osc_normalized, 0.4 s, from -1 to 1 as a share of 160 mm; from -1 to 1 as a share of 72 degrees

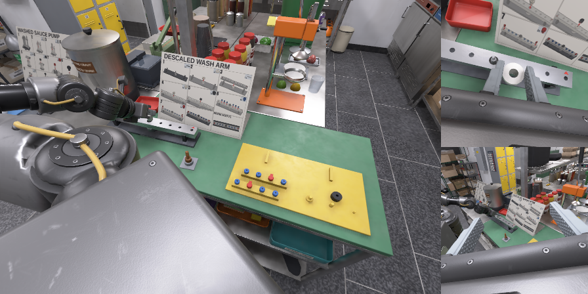R 325 11 581, 20 97 -10, 97 -19 15, 110. L 269 693 156, 59 41 -69, 57 -82 0, 34. Base. Head 50 49. Camera 100 60 629, 42 50 -75, 76 -64 0

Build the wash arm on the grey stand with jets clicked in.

[0.000, 0.000, 0.000, 0.000, 0.000, 0.000, -1.00, -0.117, 0.134, -0.128, 0.029, -0.030, 0.098, 0.56, 0.000, 0.000, 0.000, 0.000, 0.000]
